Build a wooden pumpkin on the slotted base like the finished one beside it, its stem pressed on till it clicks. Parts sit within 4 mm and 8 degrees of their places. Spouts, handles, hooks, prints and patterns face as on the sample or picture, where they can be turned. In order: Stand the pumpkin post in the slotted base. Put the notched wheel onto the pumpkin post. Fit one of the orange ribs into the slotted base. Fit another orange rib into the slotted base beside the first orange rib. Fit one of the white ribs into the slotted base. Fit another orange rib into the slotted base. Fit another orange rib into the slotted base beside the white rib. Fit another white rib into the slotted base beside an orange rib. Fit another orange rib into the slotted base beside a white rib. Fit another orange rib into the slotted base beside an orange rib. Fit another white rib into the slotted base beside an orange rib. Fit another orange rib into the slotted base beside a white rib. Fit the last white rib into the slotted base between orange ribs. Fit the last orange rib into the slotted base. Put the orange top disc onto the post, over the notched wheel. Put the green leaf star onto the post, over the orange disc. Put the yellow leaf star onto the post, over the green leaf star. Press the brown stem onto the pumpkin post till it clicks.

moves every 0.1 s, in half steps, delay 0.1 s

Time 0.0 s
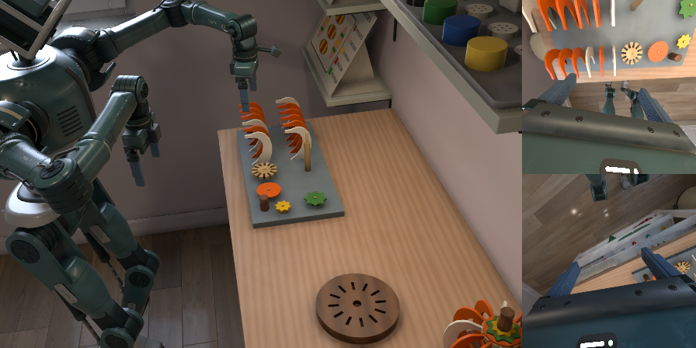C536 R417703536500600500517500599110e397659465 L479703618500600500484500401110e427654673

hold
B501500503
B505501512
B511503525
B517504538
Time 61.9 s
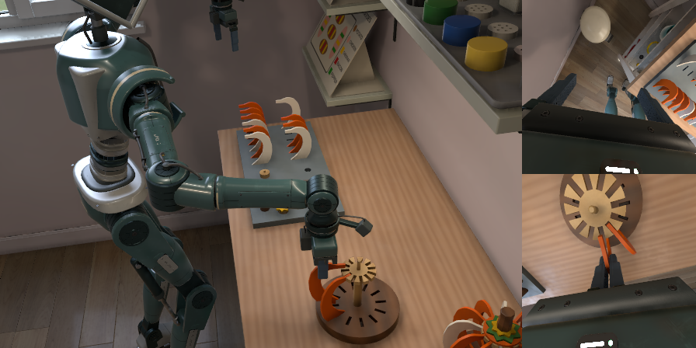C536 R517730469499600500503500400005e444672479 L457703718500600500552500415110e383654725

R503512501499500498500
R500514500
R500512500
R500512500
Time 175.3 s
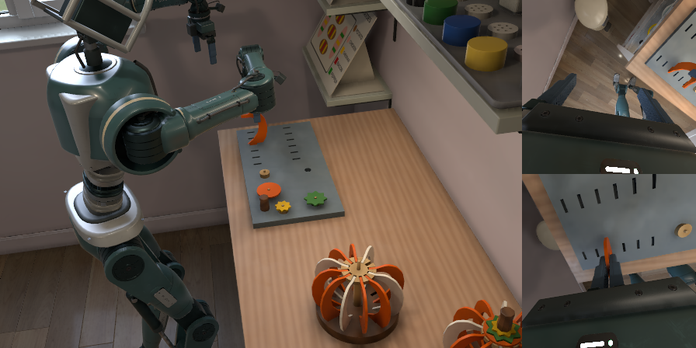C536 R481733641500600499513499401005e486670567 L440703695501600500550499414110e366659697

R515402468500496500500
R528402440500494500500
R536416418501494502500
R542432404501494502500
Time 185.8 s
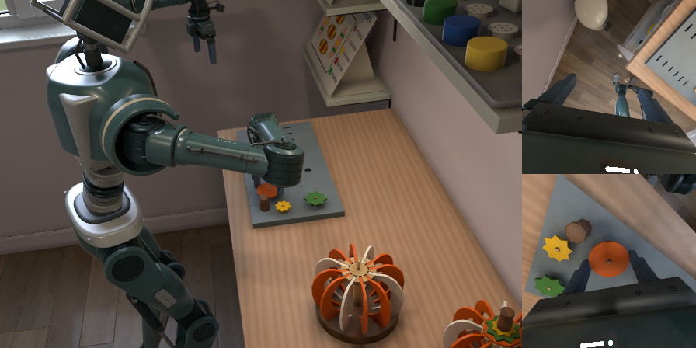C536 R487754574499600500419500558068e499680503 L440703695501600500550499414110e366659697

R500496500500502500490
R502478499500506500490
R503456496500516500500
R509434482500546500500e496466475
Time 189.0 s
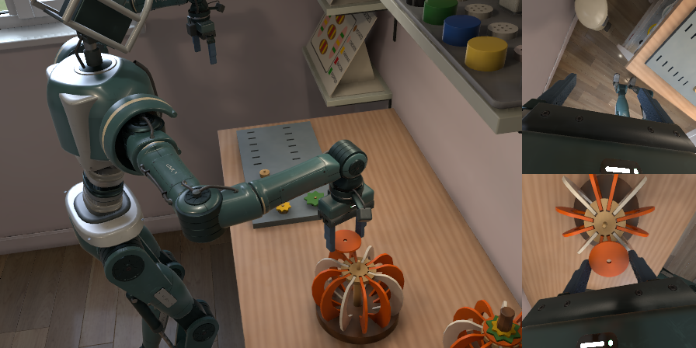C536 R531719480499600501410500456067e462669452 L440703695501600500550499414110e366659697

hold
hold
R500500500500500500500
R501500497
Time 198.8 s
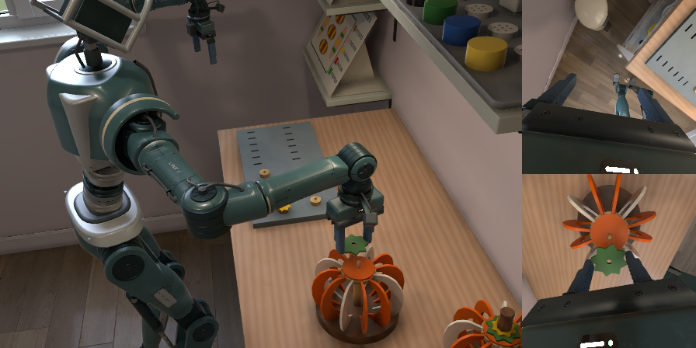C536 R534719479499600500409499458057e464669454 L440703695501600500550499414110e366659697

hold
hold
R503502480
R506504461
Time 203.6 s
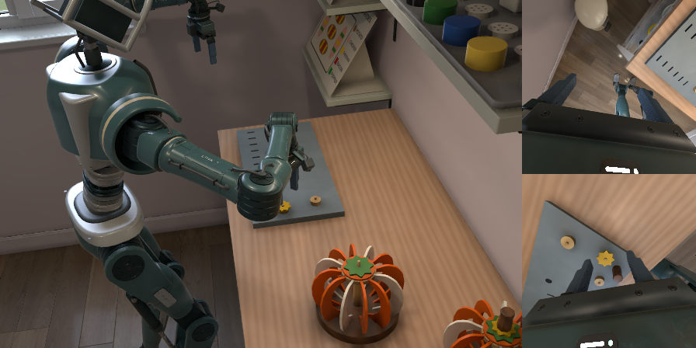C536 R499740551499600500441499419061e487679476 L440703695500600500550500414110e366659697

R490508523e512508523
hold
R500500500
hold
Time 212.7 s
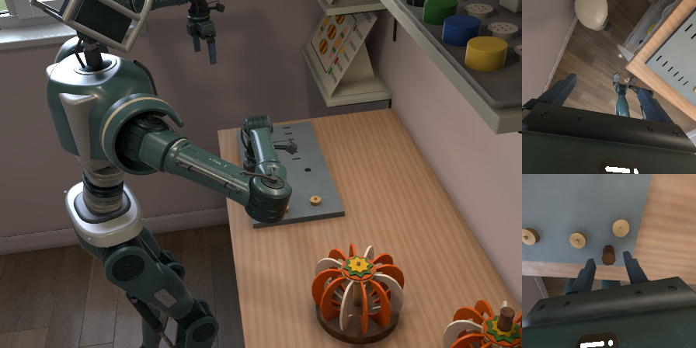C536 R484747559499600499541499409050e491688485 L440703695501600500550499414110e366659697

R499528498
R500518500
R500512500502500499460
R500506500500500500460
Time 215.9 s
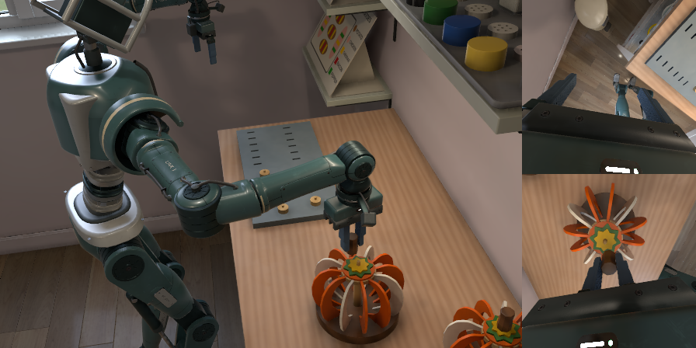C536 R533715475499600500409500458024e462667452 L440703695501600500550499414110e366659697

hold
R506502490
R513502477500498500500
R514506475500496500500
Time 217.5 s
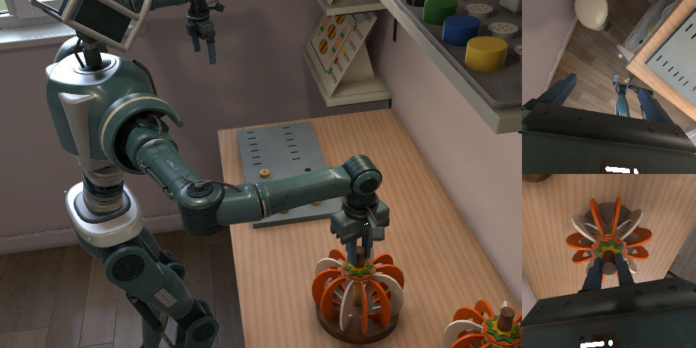C536 R536720470500600501410500456024e463667453 L440703695501600500550499414110e366659697

hold
R500510500
R500506500498500501520
hold
R500504500
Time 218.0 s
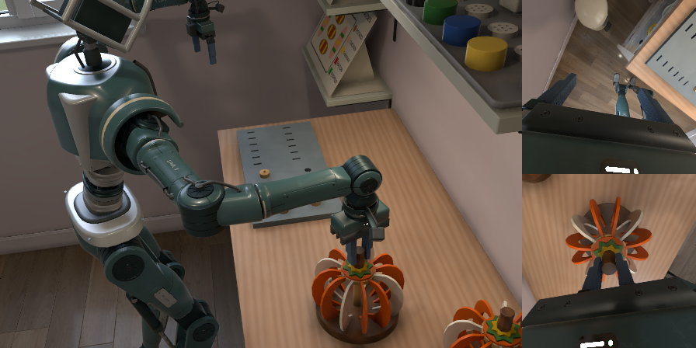C536 R535720469500600500410500456027e463667453 L440703695501600500550499414110e366659697

hold
R498494501
R500480500
R500460500502500499540
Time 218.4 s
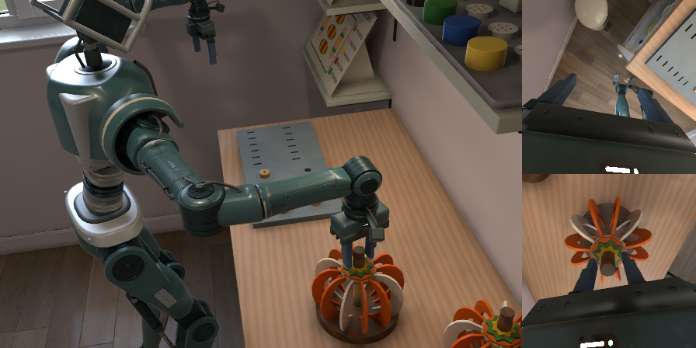C536 R535721470500600500410499456044e463667453 L440703695501600500550499414110e366659697

R495430503501500502540
R485406510501500502540
R464404526500500500533
R444420536
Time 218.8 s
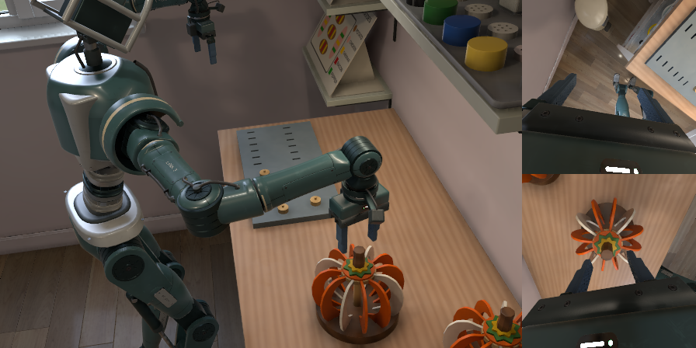C536 R533704471499600500410500456071e462666453 L440703695501600500550500414110e366659697

R445452533
R459480526
R478496514
R491500505
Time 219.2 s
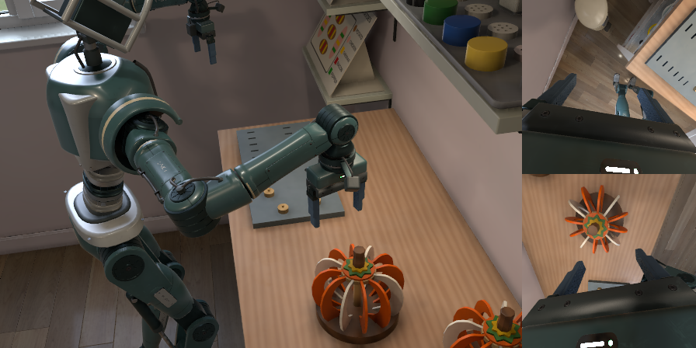C536 R524696477500600500410500456091e458664451 L440703695501600500550499414110e366659697

hold
hold
hold
hold
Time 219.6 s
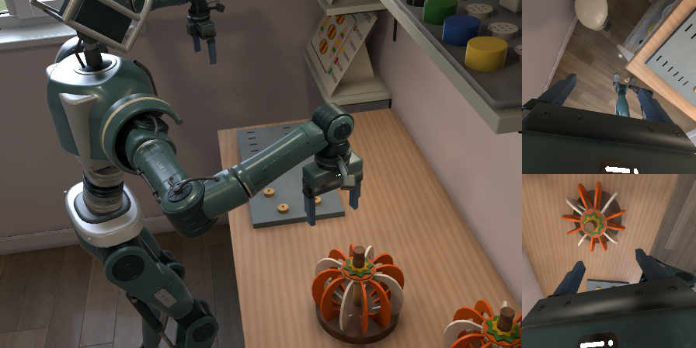C536 R523696477500600500410500456091e457664450 L440703695501600500550499414110e366659697

hold
hold
hold
hold
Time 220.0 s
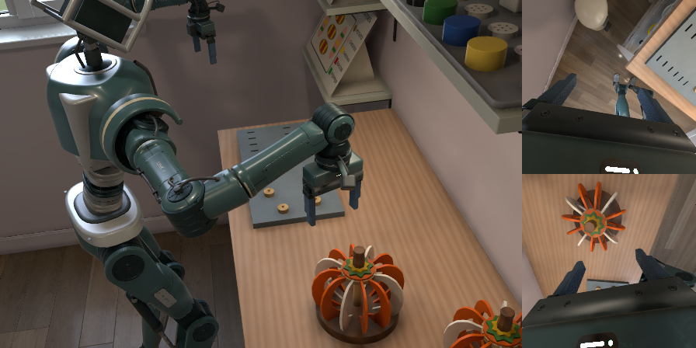C536 R523696477499600500410499456091e457664450 L440703695501600500550499414110e366659697

hold
hold
hold
hold
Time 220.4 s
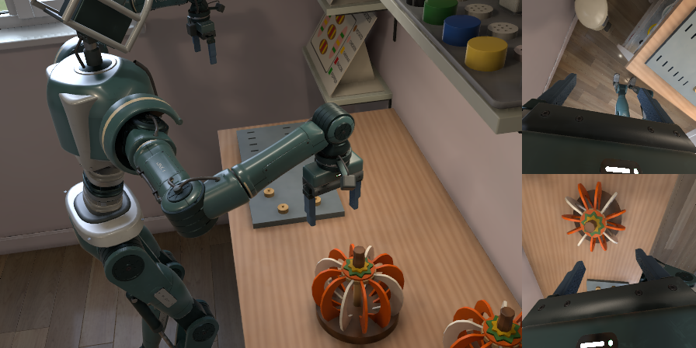C536 R523696477499600500410499456091e457664450 L440703695501600500550499414110e366659697

done
